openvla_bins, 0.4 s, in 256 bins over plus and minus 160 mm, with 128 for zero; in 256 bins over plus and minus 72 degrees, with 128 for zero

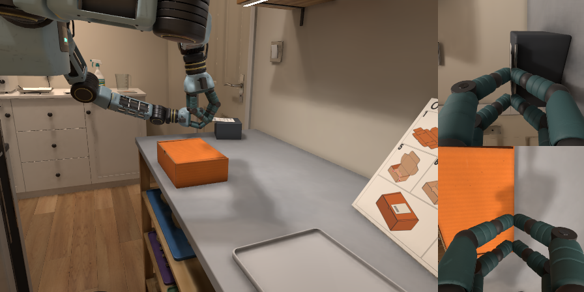R -42 -85 891, 16 92 35, 90 -28 33, 0, tips 18 -3 129, 19 9 129, -19 8 129, -19 -5 129. L -47 -121 1312, 99 6 11, -9 96 27, 0, tips 18 5 129, 19 -5 130, -19 -5 130, -19 5 130. Base. Camera 335, 3 -96 -28

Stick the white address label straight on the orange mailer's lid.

128 128 128 128 128 128 7 128 126 129 128 131 130 128 131 130 128 124 131 117 102 97 127 124 134 0 128 128 128 128 128 128 128 128 128 128 128 128 128 128 128
